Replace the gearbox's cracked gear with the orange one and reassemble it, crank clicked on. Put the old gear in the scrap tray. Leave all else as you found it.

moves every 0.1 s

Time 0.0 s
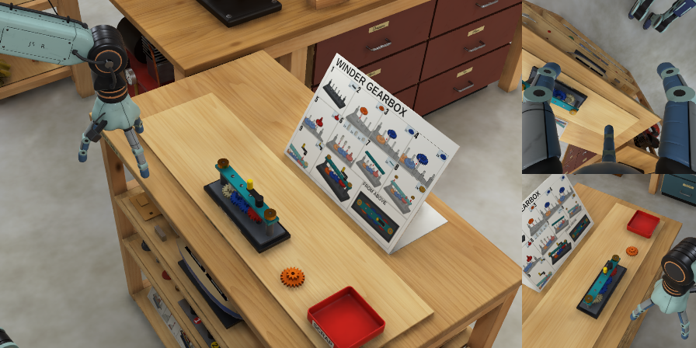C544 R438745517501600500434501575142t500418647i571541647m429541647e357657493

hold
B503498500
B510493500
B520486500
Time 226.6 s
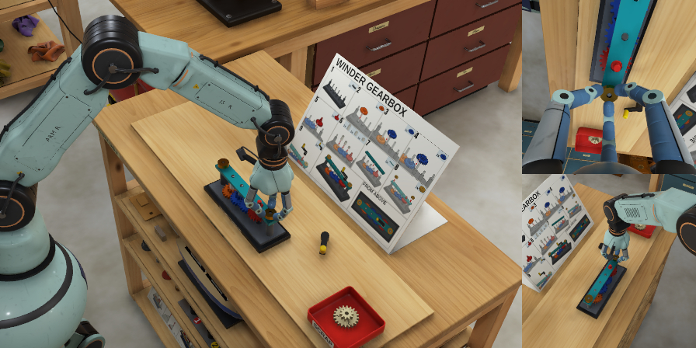C544 R517782509500600500598500519021t500481646i516508645m483509646e444673501

R501500501500558500500
R502500501500559500500t500511495i489495495m512493494
R502501501500559500500m513493493
R502500500500559500500i489495494
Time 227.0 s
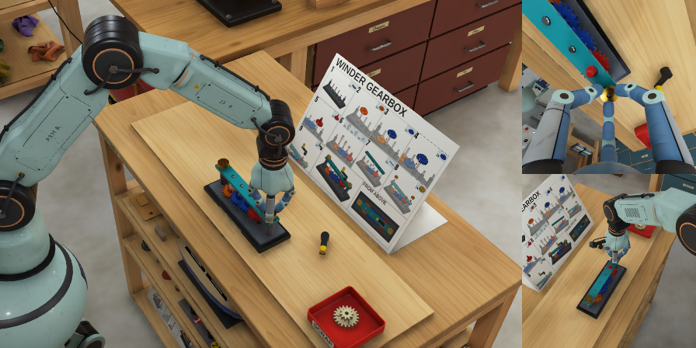C544 R517782510500600500576500435021t500482646i516508645m483509646e444673501

R502500500499559500500
R502501500499559500500t500511495i488495494m514492493
R501500499500559500500
R501500499500559500500t500512494i488494494m515491492
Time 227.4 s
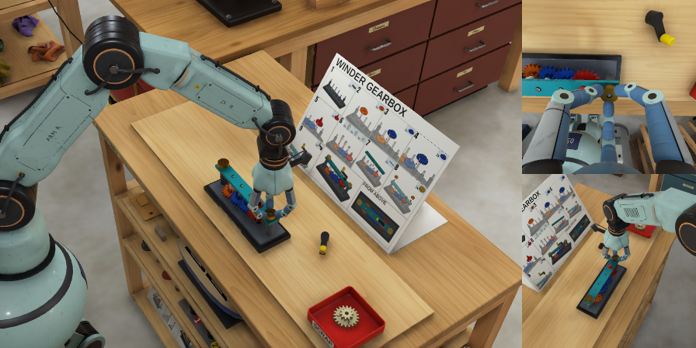C544 R517782509500600500497500400020t500482646i516508645m483509646e444673500

R501500499499559500500
R501500499499559500500
R500501499499559500500t500511495i489495495m513492493
R500501499500555500500t500505498i495499498m508495496
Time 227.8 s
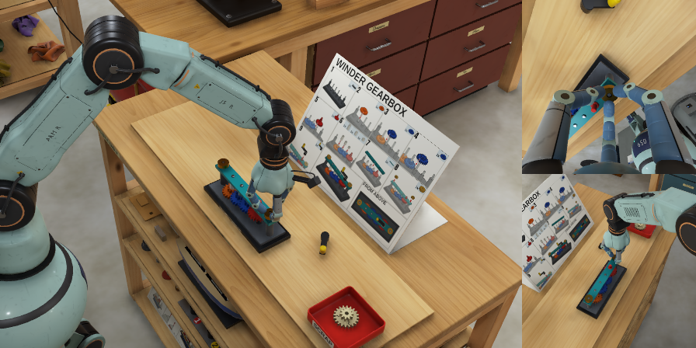C544 R517782509500600500420500440014t500488643i514506644m485508645e444673500

R500503499500534500500t500499501i497500499m504498499
R500503500500512500500i496500498m505497498
R500503500499502500500t500501500i495499498m506497498
Ri494499497m507496497
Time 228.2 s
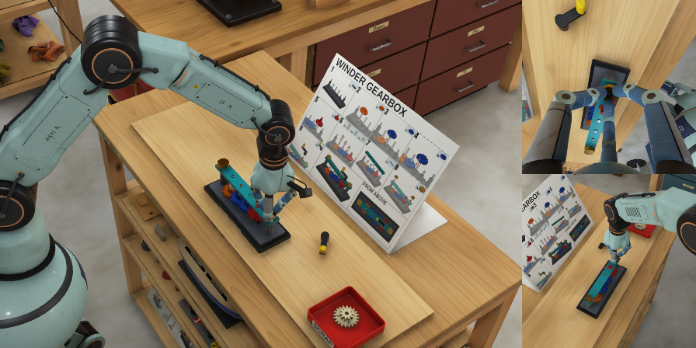C544 R517782509501600500405501467014t500487644i515506644m486508645e444672500

Rt500503499i493498497m508495496
R500503500500500500500i492498497
R500503500500502500500t500499500i496500498m505497498
R500503500500500501500t500493502i502503501m498501501
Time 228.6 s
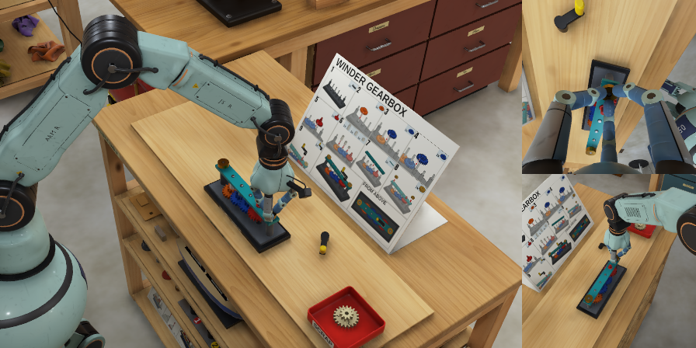C544 R517782509501600500405501469014t500487644i515506644m486508645e444672500

R501503500500479501500t500488503i507506502m493504502
R501503500500454500500t500487503i508506502m492505502
R500503500500442500500t500490502i506505502m492506502
R500502500500440500500t500497501i502502501m494506502
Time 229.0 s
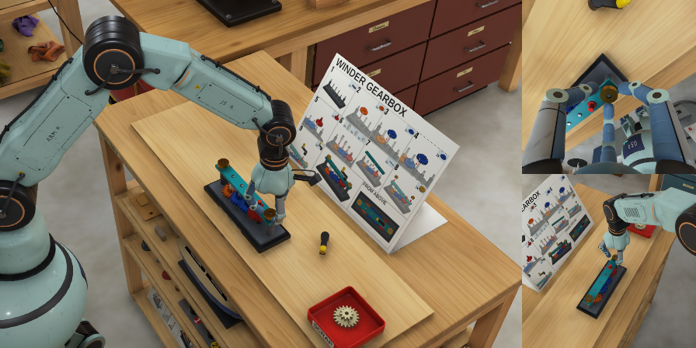C544 R517782509500600500435500424033t500474647i521512646m479512646e444673500

R500500501501440500500t500501500m498502501
R500500501501440500500m501500500
R500500501501441500500
R500500501500442500500
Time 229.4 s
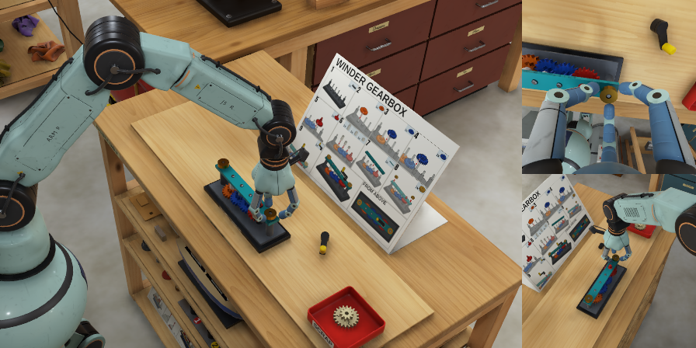C544 R517782510500600500531500405035t500475647i522513647m478513647e444673501

R499500500500442500500m501499500
R499500500501441500500
R499500500501441500500
R500500500501440500500
